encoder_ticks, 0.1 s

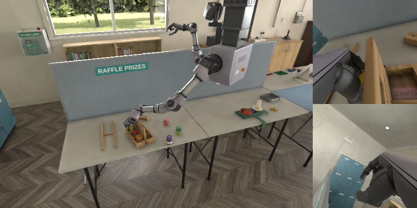R joints 66 -7 98 45 -82 -4, 644 -37 1528, 41 68 -61, 48 41 78, 15, tips 15 25 124, 22 68 126, 5 43 74, -11 40 66, -27 38 59. L joints 16 38 52 63 -44 -24, 489 577 835, 3 -19 -98, -99 -15 0, 37, tips 15 -20 124, 23 -72 125, 5 -72 125, -12 -42 56, -28 -40 51. Torso joints 581. Base. Camera -575 1248 1789, 64 -58 -50, -68 -73 -2
2794,1966,3168,2565,1115,2000,15,15,25,124,22,68,126,5,43,74,-11,40,66,-27,38,59,2227,2478,2644,2765,1552,1779,37,15,-20,124,23,-72,125,5,-72,125,-12,-42,56,-28,-40,51,581,0,0,2048

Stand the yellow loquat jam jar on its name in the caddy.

2794,1966,3169,2565,1115,2000,16,15,25,124,23,68,126,5,43,73,-12,40,66,-27,38,59,2228,2477,2640,2767,1553,1775,39,15,-19,124,23,-73,125,5,-73,125,-12,-42,56,-27,-40,51,581,0,0,2048
